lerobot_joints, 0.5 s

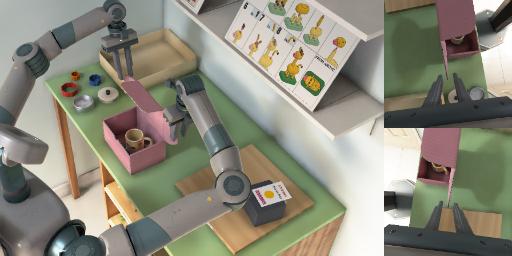R joints 97 25 -72 92 -81 98 -5, 630 -56 209, 6 22 -97, 96 -27 0, 30. L joints 102 34 -82 56 -77 106 -79, 733 308 207, -6 -21 -97, -96 27 0, 31. Torso joints 586. Base. Camera -326 -885 1497, 55 45 -70, 66 -75 4
{"right_j1.pos": 96.9, "right_j2.pos": 25.1, "right_j3.pos": -71.6, "right_j4.pos": 91.9, "right_j5.pos": -81.4, "right_j6.pos": 97.9, "right_j7.pos": -4.9, "right_grip.pos": 24, "left_j1.pos": 101.8, "left_j2.pos": 34.3, "left_j3.pos": -81.9, "left_j4.pos": 56.1, "left_j5.pos": -76.9, "left_j6.pos": 105.6, "left_j7.pos": -79.4, "left_grip.pos": 24, "t1.pos": 586.5, "forward.pos": 0.0, "left.pos": 0.0, "turn_left.pos": 0.0}

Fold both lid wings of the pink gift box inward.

{"right_j1.pos": 95.6, "right_j2.pos": 25.0, "right_j3.pos": -72.1, "right_j4.pos": 92.6, "right_j5.pos": -82.5, "right_j6.pos": 96.8, "right_j7.pos": -4.6, "right_grip.pos": 0, "left_j1.pos": 100.5, "left_j2.pos": 35.0, "left_j3.pos": -81.9, "left_j4.pos": 58.1, "left_j5.pos": -77.1, "left_j6.pos": 104.3, "left_j7.pos": -78.4, "left_grip.pos": 0, "t1.pos": 586.6, "forward.pos": 0.0, "left.pos": 0.0, "turn_left.pos": 0.0}
